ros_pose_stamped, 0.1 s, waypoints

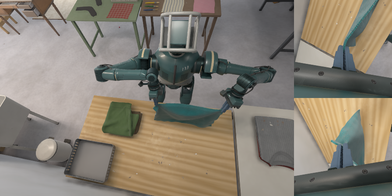R 342 -97 1186, 37 9 -93, -93 1 -37, 3. L 346 295 1191, 38 -21 -90, -92 -17 -35, 3. Base. Camera 705 -2 2035, -41 -17 -90, -15 98 -11
right_pose: {position: {x: 0.3421, y: -0.0974, z: 1.1864}, orientation: {x: -0.696, y: 0.692, z: -0.099, w: 0.165}}
right_gripper: {position: 0.0029}
left_pose: {position: {x: 0.3458, y: 0.2950, z: 1.1912}, orientation: {x: -0.732, y: 0.643, z: -0.220, w: 0.049}}
left_gripper: {position: 0.0025}
base: {forward: 0.0000, left: 0.0000, turn_left: 0.000}

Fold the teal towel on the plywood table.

right_pose: {position: {x: 0.3422, y: -0.0968, z: 1.1872}, orientation: {x: -0.698, y: 0.690, z: -0.099, w: 0.165}}
right_gripper: {position: 0.0025}
left_pose: {position: {x: 0.3463, y: 0.2944, z: 1.1914}, orientation: {x: -0.731, y: 0.644, z: -0.220, w: 0.049}}
left_gripper: {position: 0.0000}
base: {forward: 0.0000, left: 0.0004, turn_left: 0.000}
